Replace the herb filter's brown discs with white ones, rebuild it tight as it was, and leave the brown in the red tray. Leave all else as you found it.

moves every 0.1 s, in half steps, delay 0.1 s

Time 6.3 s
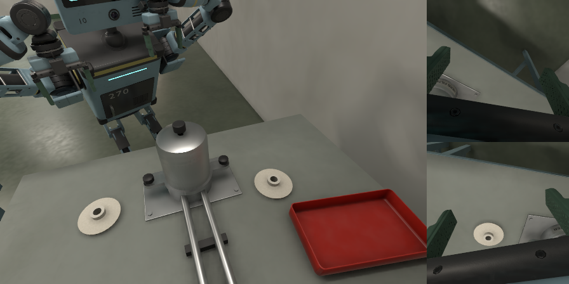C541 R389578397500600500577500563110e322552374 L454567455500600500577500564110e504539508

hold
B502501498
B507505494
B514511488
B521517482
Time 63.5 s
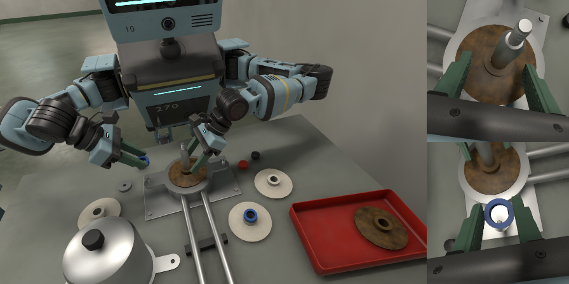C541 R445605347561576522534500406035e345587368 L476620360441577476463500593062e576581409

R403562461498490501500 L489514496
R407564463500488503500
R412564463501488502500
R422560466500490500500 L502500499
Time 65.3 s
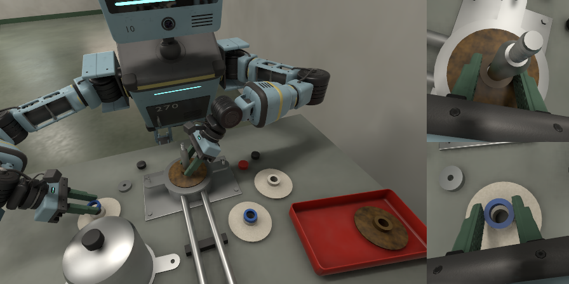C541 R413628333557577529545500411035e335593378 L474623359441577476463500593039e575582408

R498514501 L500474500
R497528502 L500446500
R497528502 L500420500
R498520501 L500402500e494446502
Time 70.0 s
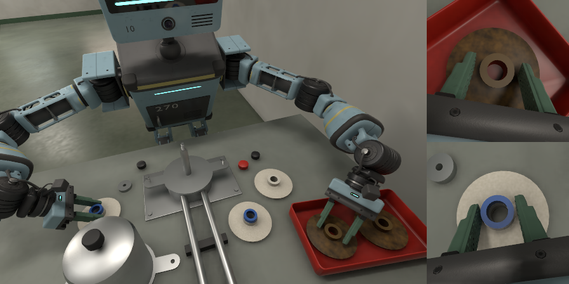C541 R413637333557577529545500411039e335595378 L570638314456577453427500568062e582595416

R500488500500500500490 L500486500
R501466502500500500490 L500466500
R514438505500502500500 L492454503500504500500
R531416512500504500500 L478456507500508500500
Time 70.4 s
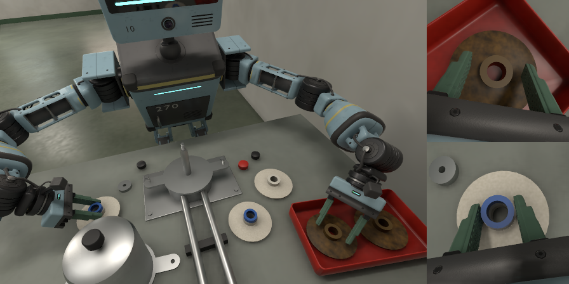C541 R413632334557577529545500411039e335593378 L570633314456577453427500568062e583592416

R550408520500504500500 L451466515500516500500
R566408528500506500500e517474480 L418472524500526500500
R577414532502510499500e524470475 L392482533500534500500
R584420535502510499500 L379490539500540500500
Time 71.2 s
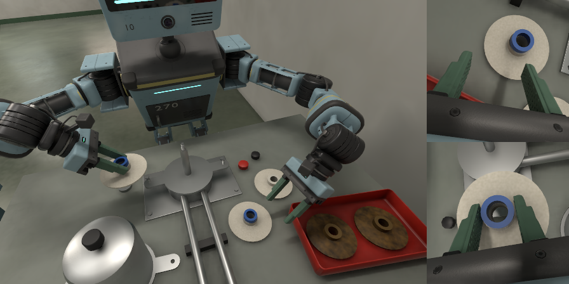C541 R445596347560577522534500406039e349581365 L531626326440577476463500593062e580592413

R598446541500512500500 L467510512500512500500
R601450541500512497500 L488500504
R593468537500512497500
R580484533500510500500
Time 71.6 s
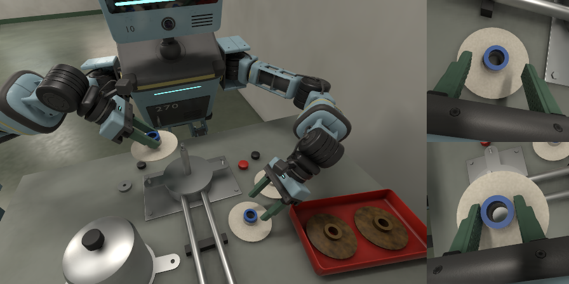C541 R466585356562577516525500403039e365573357 L524628328439577481470500596062e580592413

R558502524500506500500
R532516513
R514518505500502497500
hold
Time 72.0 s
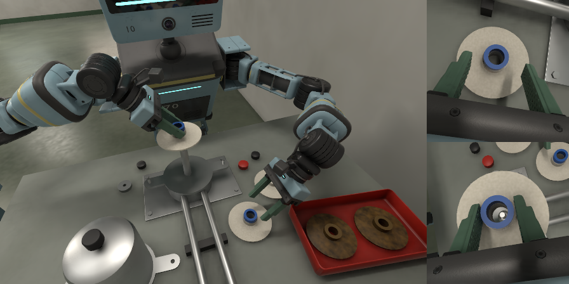C541 R477586360563577514521500402039e371572355 L525628328439577481470500595062e580592413

R500502500500500500500
hold
hold
R500522500 L486526495
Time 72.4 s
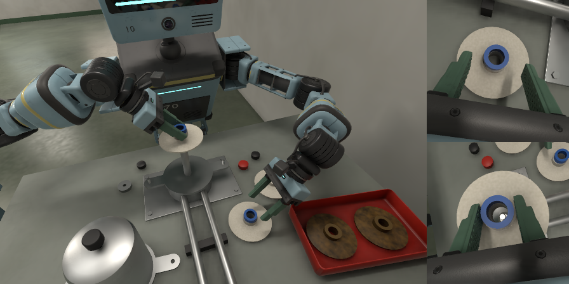C541 R477587360563576514521500402039e371572355 L525628328439577481470500595062e580592413

R500544500 L474550492
R499560498 L473552490
R500562500e488524501 L480538493
R498564501 L489520498
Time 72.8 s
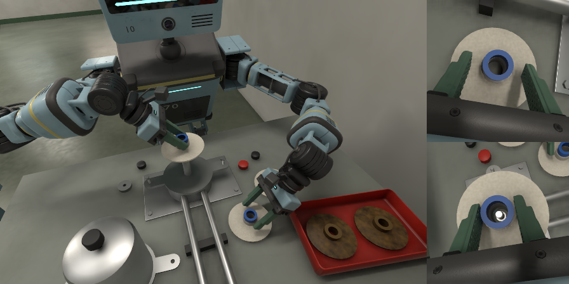C541 R477599360563576514521500402039e369577354 L519637326439577481470500596062e577597410

R500564500
R500564500 L500500500
R500562500
R498560501
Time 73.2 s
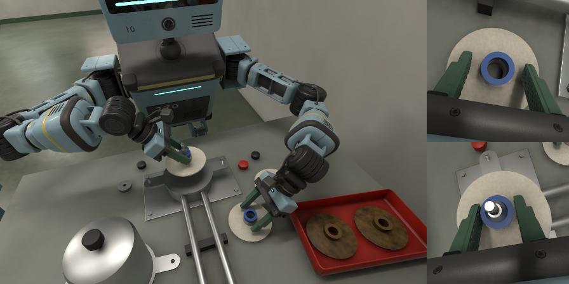C541 R477613360563576514521500402039e368584355 L519638326439577481470500595062e577597410

R498554501
R500540500
R500524500
R500512500
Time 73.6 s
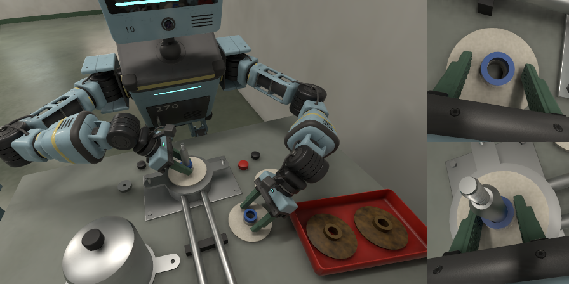C541 R477622360563576514521500402039e367589355 L519638326439577481470500595062e577597410

hold
hold
R500502500500500500523 L500500500500502500460
L500500500500502500460
L499500498500500500460
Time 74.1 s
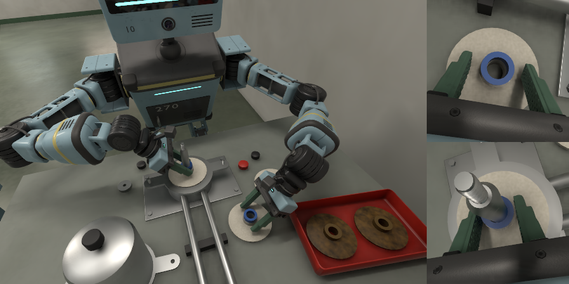C541 R477622360563576514521500402056e367590355 L519638326438577481471500596062e577597410

hold
hold
hold
L500500500500500500460
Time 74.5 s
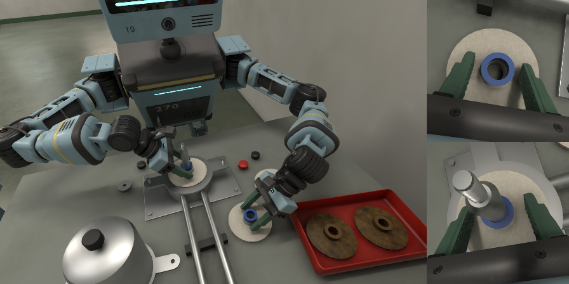C541 R477622360563576514521500402062e367590355 L519638326438577481471500596041e577597410

L500500500500500500490
R493492498e497488502 L500486500500500500490
R479476496 L500462500500500500490
R464466495 L492430506
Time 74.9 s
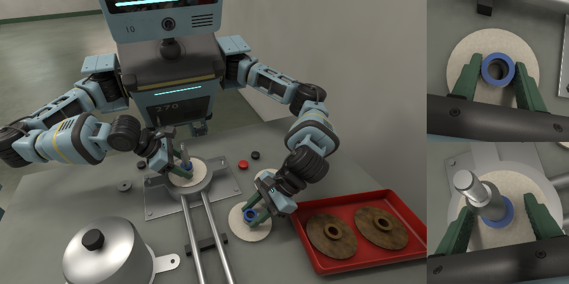C541 R476621360563576514521500402062e365588356 L519636326438577481471500596039e577595410

R450466493498496501500 L482404516
R431474492500490503500 L468388524500498500500
R410490493500484503500 L455390534e505442504
R395506494498478504500 L442398543500496500500e504442505
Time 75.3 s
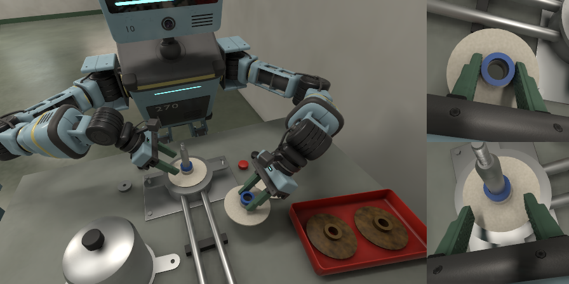C541 R461615358561577517528499404062e353587362 L512612331439577480470500595039e578584411

R389520496499474506500 L431406552e500448503
R389528496499472506500e435508554 L424414555501496502500e493450500
R389536496498472507500e438502557 L419424559503496500500
R395540497496474505500 L414428562500496500500
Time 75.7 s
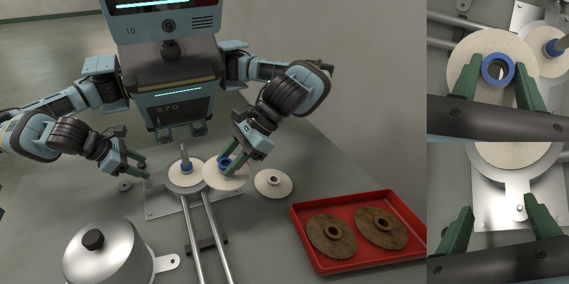C541 R439619357555579526544499410062e338588374 L498595341439577478466500594039e577573411

R404548499499474506500 L411448567500496500500
R423538498498478504500 L417462563500496500500
R449532499498486504500 L428484554501496502500
R473522500500494503500 L448504537
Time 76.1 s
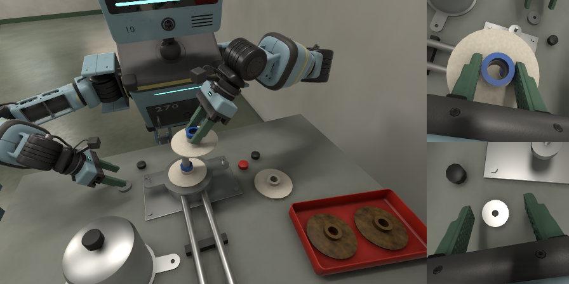C541 R419629357547582534559500419062e331590382 L478584356440577476463500593039e573565409

R492510499 L471520522500498500500
L487522510e500498500
hold
hold
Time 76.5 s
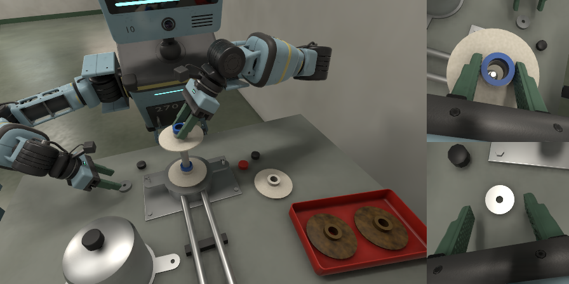C541 R418630357546582534560500420062e331590382 L474588359441577476462500593039e572564409

hold
hold
R512524509 L502520499
R522548516 L502542499
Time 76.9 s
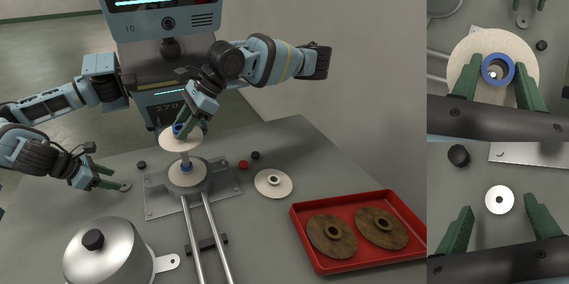C541 R419632357546582534560500420062e331591382 L474589359441577476462500593039e572565409

R523550518500498500500 L500556500
R518540514 L500558500
R509522508 L500560500
L500558500
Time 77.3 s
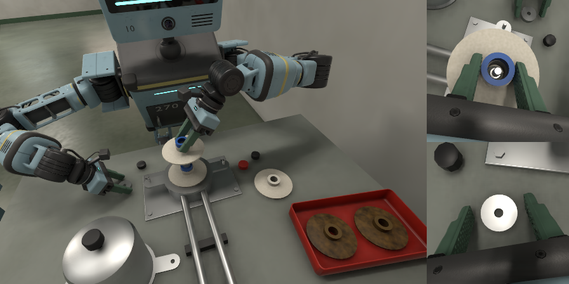C541 R423641360546582535560500420062e332593381 L474604359441577476462500593039e574572408

L500554500e506518501
L500548500
L500534500
L502522499
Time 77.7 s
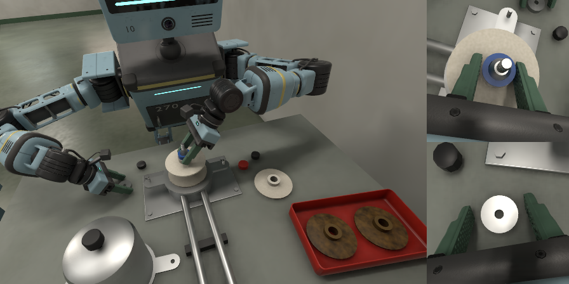C541 R423641360546582535560500420062e332593381 L474612359441577476462500593039e575576408

L502512499
L500504500
hold
hold
L500500500500500500523
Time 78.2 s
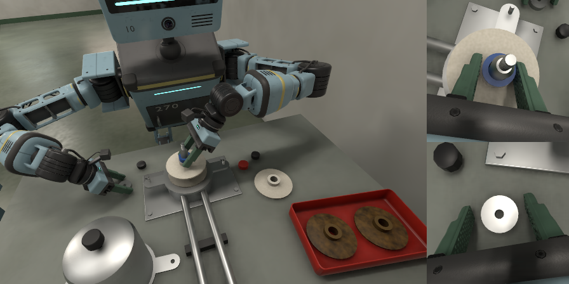C541 R423640360546582535560500420062e332593381 L474614359440577476462500593039e575576408

L503496500
L511484504
L524472509
L538474511
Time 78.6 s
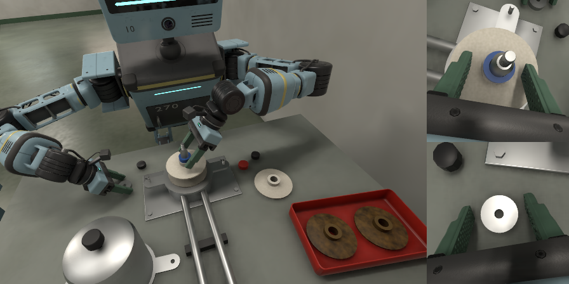C541 R423640360546582535560500420062e332593381 L477610360440577476462500593062e577575410

L550484507500502500500
L572500503
L597512502500504500500
L612522499500504500500e552528569
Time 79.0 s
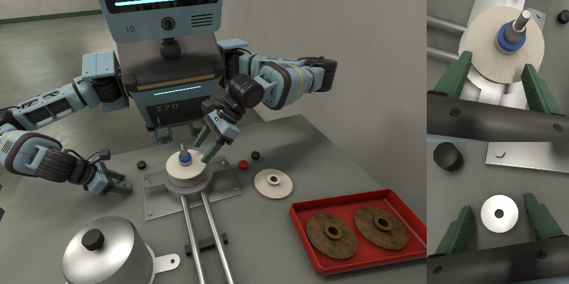C541 R423641360546582535560500420062e332593381 L492610361440577476464500593062e586579421

L616530498500504500500e545524569
L615534496502504499500
L615536496502504499500
L615538496500504500500
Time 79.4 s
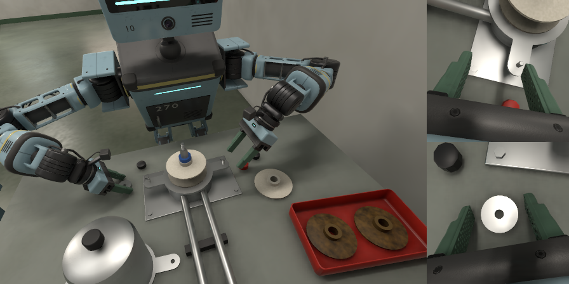C541 R423640360546582535560500420062e332593381 L518617361440577479466500594062e595585435

L612538496500506500500
L608538494
L598534494500504500500
L575528496e506504518
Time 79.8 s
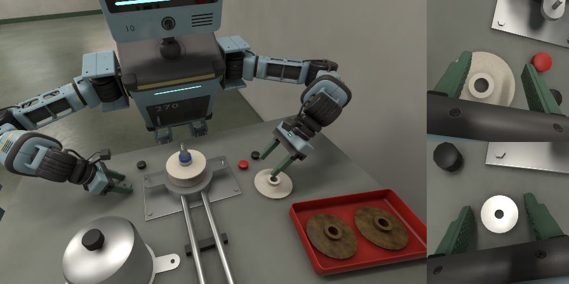C541 R423640360546582535560500420062e332593381 L541625360438576481470500595062e598590444

L549520498
L523508498
hold
hold
